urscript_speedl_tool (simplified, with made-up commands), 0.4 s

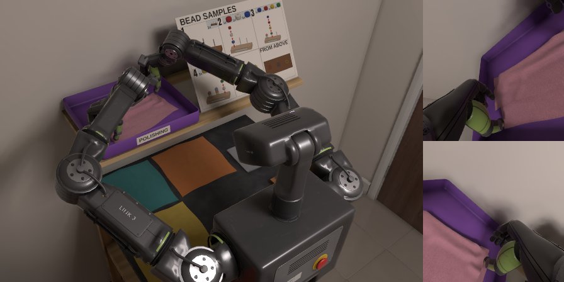R -182 714 1115, -6 100 6, -66 -9 74, 35, tips 15 22 125, 21 72 126, 4 72 125, -12 72 122, -27 74 109. L -288 750 913, -10 98 -16, 84 0 -55, 29, tips 15 -17 124, 15 -77 125, 6 -44 75, -10 -40 66, -22 -39 60. Base. Camera 1119, 1 65 76, 100 -2 0

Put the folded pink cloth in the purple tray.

right: speedl(in_tool([0.000, 0.000, 0.000, 0.00, 0.00, 0.00]), a=5)
right: rq_move(161)
right: set_thumb([0.000, 0.000, 0.000])
right: set_index([0.000, 0.000, 0.000])
right: set_middle([0.000, 0.000, 0.000])
right: set_ring([0.000, 0.000, 0.000])
right: set_little([0.000, 0.000, 0.000])
left: speedl(in_tool([0.000, -0.001, 0.010, -0.01, 0.00, -0.02]), a=5)
left: rq_move(173)
left: set_thumb([0.000, 0.000, 0.000])
left: set_index([0.000, 0.000, 0.000])
left: set_middle([0.000, 0.000, 0.000])
left: set_ring([0.000, 0.000, 0.000])
left: set_little([0.000, 0.000, 0.000])
set_base([0.000, 0.000, 0.000])
